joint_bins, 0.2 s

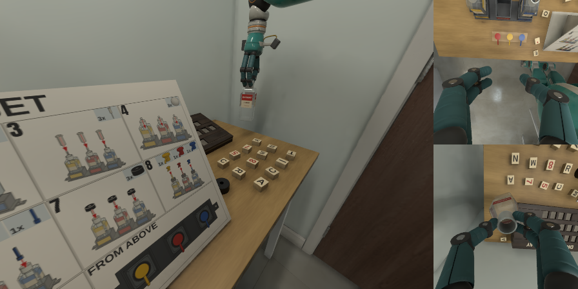R joints 80 83 -66 56 100 -92 -109, 494 -580 234, 0 4 -100, -17 98 4, 22, tips 0 -20 145, 12 19 146, -12 20 147. L joints 67 126 -41 122 -56 92 -66, 277 421 362, 0 0 -100, 0 -100 0, 47, tips 0 33 146, 12 -32 147, -12 -32 147. Torso joints 471. Base. Head -46 29. Camera 171 -67 289, 61 -63 -48, -72 -70 0

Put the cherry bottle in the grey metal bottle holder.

128 128 128 127 128 128 127 15 128 128 128 128 128 128 128 128 128 128 127 129 128 128 129 129 97 128 128 128 128 128 128 128 128 128 128 130 136 128 128 128
